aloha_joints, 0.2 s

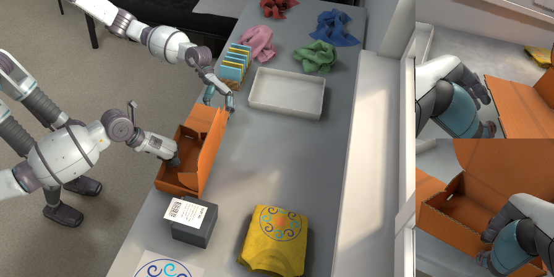R joints 58 45 -49 115 32 -67 59, 681 -123 796, -2 25 -97, 100 2 -2, 0, tips 22 46 152, 30 64 154, 7 64 153. L joints 43 34 -23 95 61 -43 33, 765 151 764, 5 -74 -67, -100 -7 -1, 31, tips 21 -32 153, 30 -83 155, 6 -83 154. Torso joints 448. Base. Camera 1067 -850 1830, -21 63 -75, 95 32 0
[0.754, 0.594, -0.408, 1.650, 1.072, -0.744, 0.580, 0.26, 0.021, -0.032, 0.153, 0.030, -0.083, 0.155, 0.006, -0.083, 0.154, 1.015, 0.785, -0.850, 2.003, 0.566, -1.164, 1.028, 0.00, 0.022, 0.046, 0.152, 0.030, 0.064, 0.154, 0.007, 0.064, 0.153, 0.448, 0.000, 0.000, 0.000]

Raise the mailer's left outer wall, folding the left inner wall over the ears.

[0.761, 0.590, -0.409, 1.650, 1.068, -0.749, 0.585, 0.28, 0.021, -0.030, 0.153, 0.030, -0.085, 0.155, 0.006, -0.086, 0.154, 1.023, 0.771, -0.867, 2.003, 0.533, -1.195, 1.029, 0.00, 0.023, 0.065, 0.146, 0.030, 0.054, 0.150, 0.007, 0.054, 0.149, 0.448, 0.000, 0.000, 0.000]
